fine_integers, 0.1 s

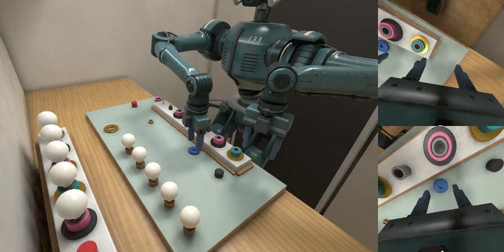R 407 107 883, 0 0 -100, 26 97 0, 56. L 331 298 948, 0 0 -100, -26 97 0, 70. Base. Camera 775 523 1287, -54 -66 -52, -80 60 5
40705,10695,88338,-4107,-31107,43,5586,33143,29843,94846,-4092,31146,53,6987,0,0,0

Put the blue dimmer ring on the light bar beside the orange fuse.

40761,10613,87838,-4094,-31110,55,5586,33142,29839,94845,-4095,31147,53,6987,-22,-4,1
